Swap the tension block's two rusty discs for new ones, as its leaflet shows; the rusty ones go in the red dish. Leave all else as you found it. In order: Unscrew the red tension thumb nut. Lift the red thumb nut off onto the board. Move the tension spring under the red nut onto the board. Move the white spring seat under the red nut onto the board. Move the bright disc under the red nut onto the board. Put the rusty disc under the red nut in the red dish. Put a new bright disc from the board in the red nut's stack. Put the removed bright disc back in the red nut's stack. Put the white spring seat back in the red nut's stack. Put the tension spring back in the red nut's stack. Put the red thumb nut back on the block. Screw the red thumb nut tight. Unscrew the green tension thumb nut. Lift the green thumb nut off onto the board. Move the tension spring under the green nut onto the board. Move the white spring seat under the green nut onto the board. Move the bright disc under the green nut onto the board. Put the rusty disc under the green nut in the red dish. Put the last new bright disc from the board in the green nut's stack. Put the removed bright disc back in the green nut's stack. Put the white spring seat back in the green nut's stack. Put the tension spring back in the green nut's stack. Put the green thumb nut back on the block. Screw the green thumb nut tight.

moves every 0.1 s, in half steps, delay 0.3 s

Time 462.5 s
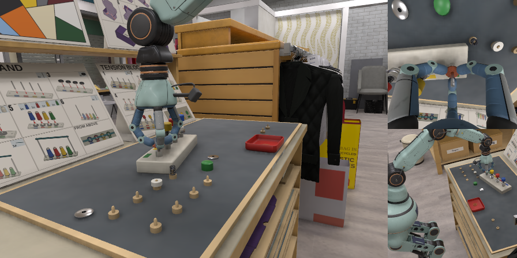C512 R479539397500600500427500432021t500481632i516509632m484509632e551438365

R522460512m504497498
R547482524499502499500
R570500536499504499500
R585514544
R592520546501502499500
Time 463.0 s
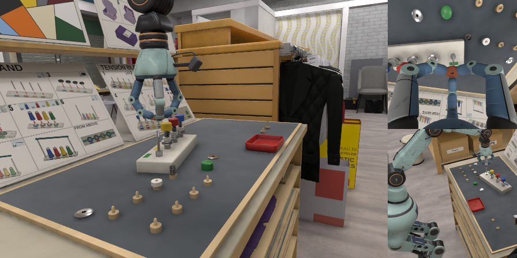C512 R481524398500600500427500432021t500481632i516509632m483509632e556431363

R593520547501504499500
R593518547
R595520548500502500500
R593520547500504500500
R593520547
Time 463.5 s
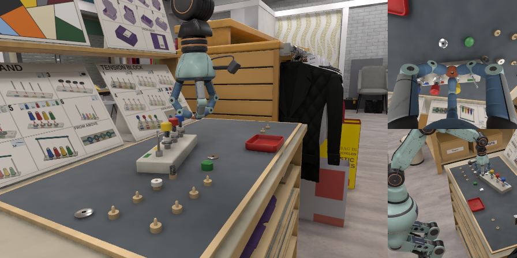C512 R504527409500600500425500434021t500481632i515509632m483509633e567423366

R593520547501502499500
R592520546501504499500
R589520545
R585520544500502497500
R567516533500502497500
